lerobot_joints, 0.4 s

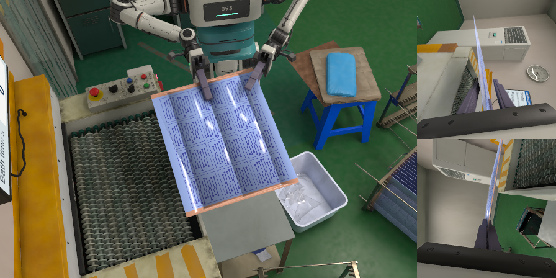R joints 127 40 -115 107 -141 48 -3, 668 -133 1272, 95 18 -24, -24 -5 -97, 1. L joints 141 20 -144 100 161 21 -102, 662 9 1276, 81 -57 -15, 20 4 98, 41. Torso joints 397. Camera 1590 -163 2361, -56 1 -83, 10 99 -6
{"right_j1.pos": 126.9, "right_j2.pos": 40.3, "right_j3.pos": -115.0, "right_j4.pos": 107.4, "right_j5.pos": -141.1, "right_j6.pos": 48.0, "right_j7.pos": -3.2, "right_grip.pos": 1, "left_j1.pos": 141.3, "left_j2.pos": 20.0, "left_j3.pos": -143.6, "left_j4.pos": 100.2, "left_j5.pos": 161.4, "left_j6.pos": 21.1, "left_j7.pos": -102.0, "left_grip.pos": 32, "t1.pos": 397.2}

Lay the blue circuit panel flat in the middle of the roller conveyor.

{"right_j1.pos": 126.2, "right_j2.pos": 40.7, "right_j3.pos": -114.5, "right_j4.pos": 108.2, "right_j5.pos": -144.7, "right_j6.pos": 48.7, "right_j7.pos": -1.3, "right_grip.pos": 0, "left_j1.pos": 141.3, "left_j2.pos": 20.2, "left_j3.pos": -143.6, "left_j4.pos": 100.7, "left_j5.pos": 161.3, "left_j6.pos": 21.5, "left_j7.pos": -102.1, "left_grip.pos": 36, "t1.pos": 397.4}
